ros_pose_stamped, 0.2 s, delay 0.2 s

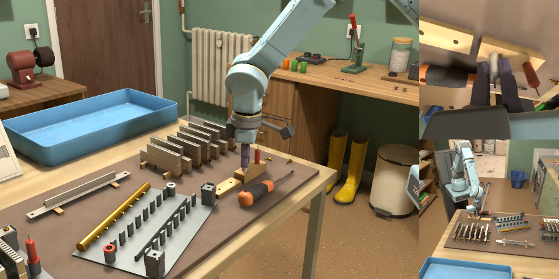R 575 -51 61, 0 0 -100, -14 -99 0, 11. Base. Camera 616 791 476, 4 -92 -40, -100 -5 1
pose: {position: {x: 0.5753, y: -0.0513, z: 0.0614}, orientation: {x: -0.998, y: 0.069, z: 0.002, w: 0.000}}
gripper: {position: 0.0113}
base: {forward: 0.0000, left: 0.0000, turn_left: 0.000}

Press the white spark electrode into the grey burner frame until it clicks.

pose: {position: {x: 0.5763, y: -0.0507, z: 0.0744}, orientation: {x: -0.998, y: 0.068, z: 0.002, w: 0.000}}
gripper: {position: 0.0003}
